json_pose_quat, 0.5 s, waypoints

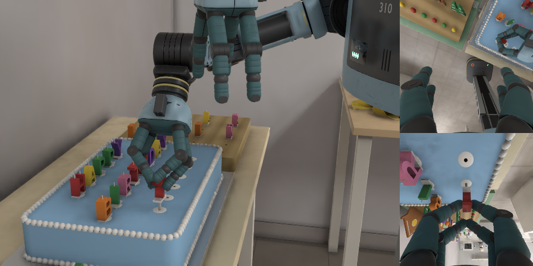R 521 90 998, 24 54 -81, -92 40 0, 8, tips 19 -11 130, 19 13 131, -19 5 127, -19 -5 127. L 452 226 1184, 0 0 -100, 0 -100 0, 112, tips 19 66 131, 19 -66 131, -19 -66 131, -19 66 131. Base. Camera 603 815 1314, -19 -93 -31, -98 20 1
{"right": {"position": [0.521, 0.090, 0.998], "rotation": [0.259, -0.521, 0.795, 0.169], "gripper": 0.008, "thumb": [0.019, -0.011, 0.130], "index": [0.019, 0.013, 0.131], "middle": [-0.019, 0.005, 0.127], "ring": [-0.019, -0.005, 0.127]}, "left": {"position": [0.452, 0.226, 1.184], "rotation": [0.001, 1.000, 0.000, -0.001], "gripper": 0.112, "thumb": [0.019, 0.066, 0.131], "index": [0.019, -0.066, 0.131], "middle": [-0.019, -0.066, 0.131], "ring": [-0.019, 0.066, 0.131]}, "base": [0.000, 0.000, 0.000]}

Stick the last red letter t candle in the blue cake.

{"right": {"position": [0.521, 0.090, 0.989], "rotation": [0.259, -0.521, 0.795, 0.170], "gripper": 0.000, "thumb": [0.019, 0.006, 0.122], "index": [0.019, -0.017, 0.113], "middle": [-0.019, -0.015, 0.115], "ring": [-0.019, 0.014, 0.115]}, "left": {"position": [0.452, 0.225, 1.185], "rotation": [0.000, 1.000, 0.000, -0.001]}}
